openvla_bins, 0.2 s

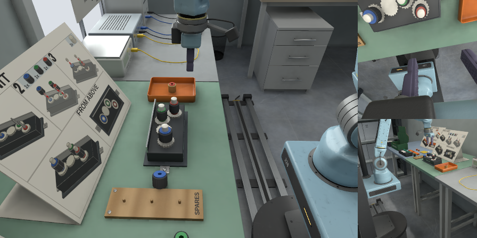R 27 -130 600, 0 77 64, 4 -64 77, 60. Camera 491, -1 -77 -64

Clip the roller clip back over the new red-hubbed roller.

done
